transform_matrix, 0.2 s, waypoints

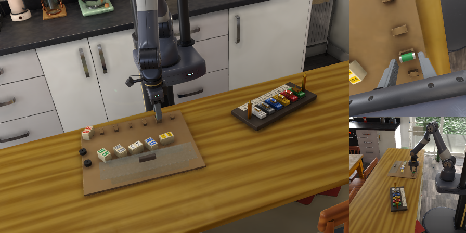R 419 -129 48, 0 0 -100, -100 7 0, 43. Base. Camera 1523 -341 823, -79 20 -58, 30 95 -9
matrix: -0.066 -0.998 0.003 0.419 -0.998 0.066 0.002 -0.129 -0.002 -0.003 -1.000 0.048; gripper: 0.043
base: 0.000 0.000 0.000

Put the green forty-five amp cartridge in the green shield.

matrix: -0.067 -0.998 0.004 0.419 -0.998 0.067 0.002 -0.129 -0.002 -0.004 -1.000 0.042
